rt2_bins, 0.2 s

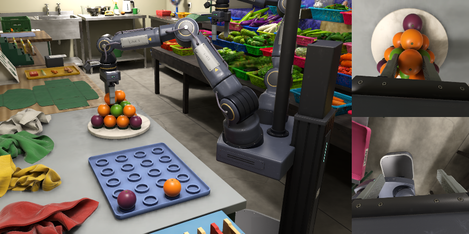R 385 -226 330, 0 0 -100, 0 -100 0, 110. L 556 373 133, 0 0 -100, 88 -47 0, 48. Base. Camera -442 1309 586, 54 -76 -37, -81 -58 0

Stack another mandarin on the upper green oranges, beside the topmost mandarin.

0 128 128 128 128 128 128 0 128 128 127 127 129 128 107 128 128 128
